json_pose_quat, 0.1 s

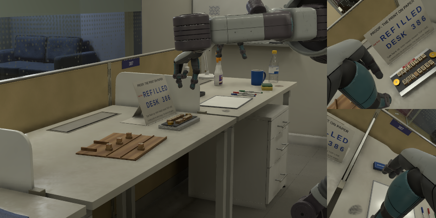R 647 -248 287, 0 0 -100, 100 0 0, 119, tips 21 -14 152, 30 130 154, 6 130 155. L 608 209 206, 1 0 -100, -100 -1 -1, 23, tips 21 -28 153, 22 -88 155, 8 -54 93. Base. Camera -602 2032 555, 58 -79 -20, -81 -59 0
{"right": {"position": [0.647, -0.248, 0.287], "rotation": [0.000, -0.707, -0.707, 0.000], "gripper": 0.119, "thumb": [0.021, -0.014, 0.152], "index": [0.030, 0.130, 0.154], "middle": [0.006, 0.130, 0.155]}, "left": {"position": [0.608, 0.209, 0.206], "rotation": [0.003, -0.709, 0.705, -0.001], "gripper": 0.023, "thumb": [0.021, -0.028, 0.153], "index": [0.022, -0.088, 0.155], "middle": [0.008, -0.054, 0.093]}, "base": [0.000, 0.000, 0.000]}

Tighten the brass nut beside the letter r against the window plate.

{"done": true}
